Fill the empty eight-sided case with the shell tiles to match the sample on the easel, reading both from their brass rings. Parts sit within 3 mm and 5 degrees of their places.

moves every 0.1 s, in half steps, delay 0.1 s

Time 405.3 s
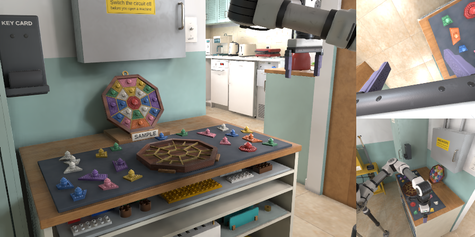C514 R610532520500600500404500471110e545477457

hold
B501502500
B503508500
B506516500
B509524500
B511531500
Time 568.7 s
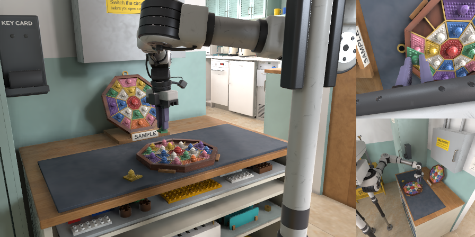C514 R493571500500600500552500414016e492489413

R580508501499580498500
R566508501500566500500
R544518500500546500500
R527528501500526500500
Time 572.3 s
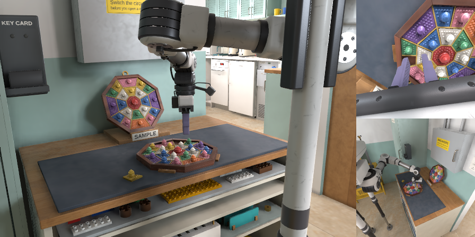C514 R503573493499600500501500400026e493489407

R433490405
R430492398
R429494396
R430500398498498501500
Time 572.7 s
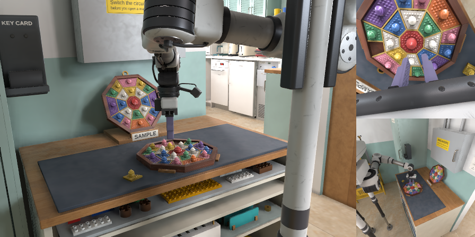C514 R489572473500600500502500400026e498487387

R428504399
R428508399500498500500
R431510400500498500500
R437510410
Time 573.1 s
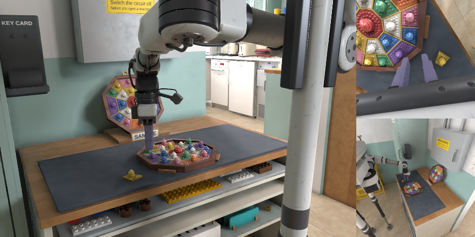C514 R475573453500600500504500400026e506487372

R449510426
R466508449
R481508471
R491516489
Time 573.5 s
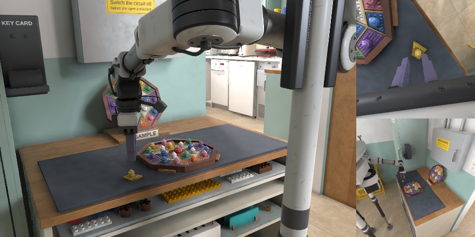C514 R467575441500600500504500400026e509488366

R497526497
R500520500
hold
R500500500
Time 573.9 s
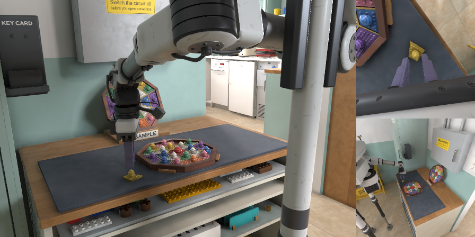C514 R467578441499600499504499400026e509490366

hold
R500504500
R501516502500498500500
R501528502500496500500
R501534502
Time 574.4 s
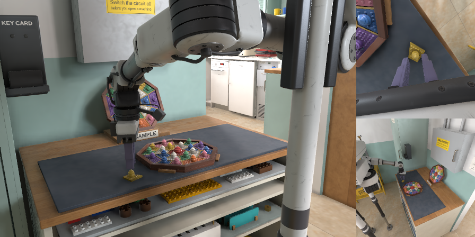C514 R467581441499600499505499400026e508492367

R500530500
R500518500
R499506498
hold
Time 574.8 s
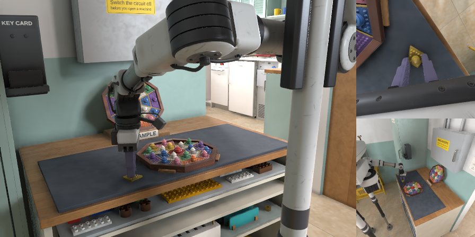C514 R467585441499600499505499400026e508494367

R500500500500500500475
hold
hold
hold
hold
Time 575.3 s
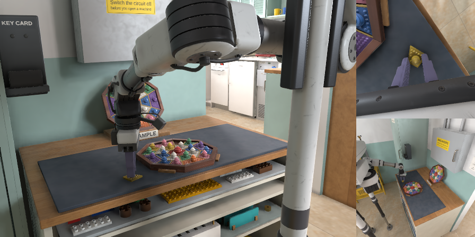C514 R467585441500600499505499400020e508494367

hold
hold
hold
R500482500
R500464500
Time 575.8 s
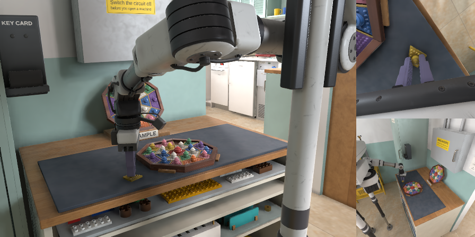C514 R467583441499600499505499400016e508493367

R504454505500494500500
R509454516500486500500
R517454534500468500500
R528460553500450500500
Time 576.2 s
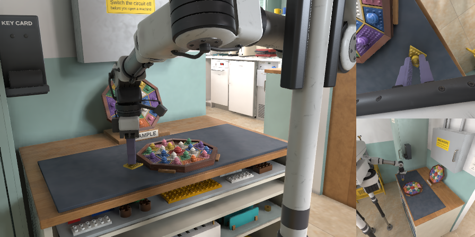C514 R469574446499600499521500402016e508488368

R539472572502432499500
R545484585502422499500
R547492589502414499500
R547494590500414500500
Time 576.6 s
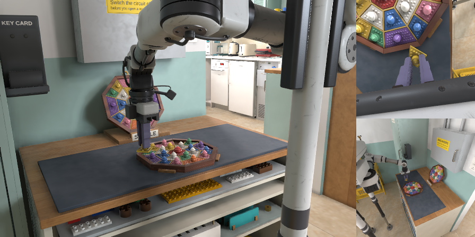C514 R478570463499600500570500428016e503483378

R547496590502412499500
R547498590502412499500
R547502590502412499500e474500578
R547504590500414500500e475504581
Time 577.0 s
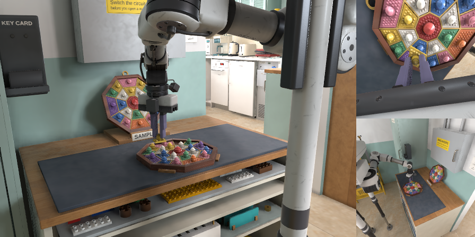C514 R488570481499600500598501481016e497482394

R547508590500414500500
R547510589502414499500
R542510578502422499500
R533510564503436501500
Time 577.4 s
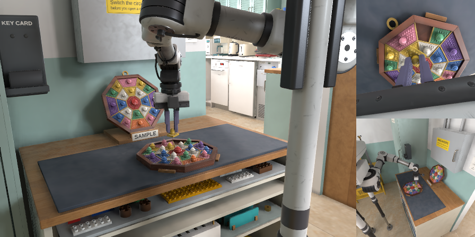C514 R497572498500600500593500537016e493483411

R522516543501458502500
R512526526500476500500
R505532511500488500500
R502532504
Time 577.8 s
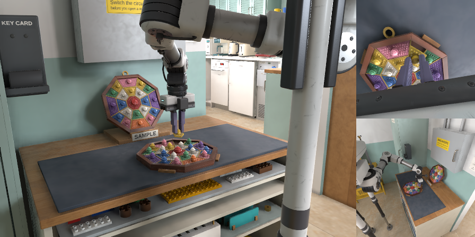C514 R499577503499600500586501552016e493485419

R500520500
R500508500
hold
hold
R500502500
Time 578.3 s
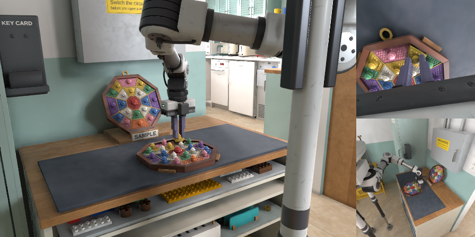C514 R499579503499600500586501552016e492486419

R500506500499502498500
R500510500
R500514500
R500514500
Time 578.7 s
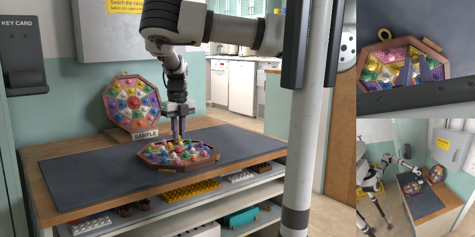C514 R499581503500600500586500551016e492487420

R500512500
R500508500
hold
hold
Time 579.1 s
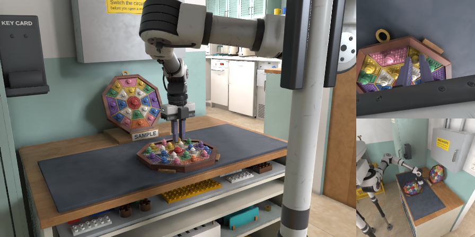C514 R499583503500600500586501551016e492488420

hold
hold
R500502500500500500510
hold
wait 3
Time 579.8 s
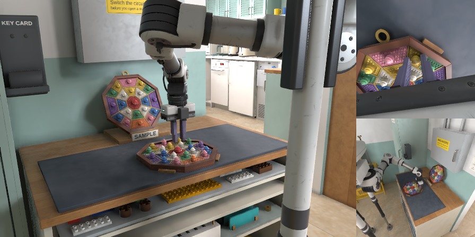C514 R499583503500600500586501551026e492489420

hold
R500484500
R499464498
R498444496
R499430492500500500540
